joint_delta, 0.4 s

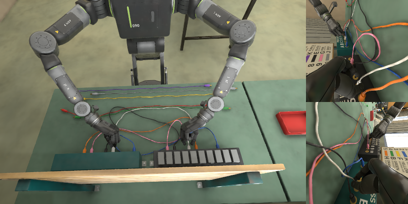R joints 90 38 -124 76 8 10 25, 629 -174 59, 72 2 -70, -1 100 1, 0, tips 18 41 125, 17 55 127, 7 44 74, -10 40 66, -21 39 59. L joints 91 38 -126 73 13 15 20, 634 187 62, 72 -4 -69, 4 100 -2, 9, tips 15 -30 124, 15 -64 126, 7 -43 74, -9 -41 66, -21 -39 59. Torso joints 326. Base. Camera 832 33 809, -50 -1 -87, 4 100 -3

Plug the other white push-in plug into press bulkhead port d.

R497479499454502522507500t499515494i503481493m500500495r500500496l501501495 L499498500496500502501501t500501500i500500500m500500500r500500500l500500500 B500500500
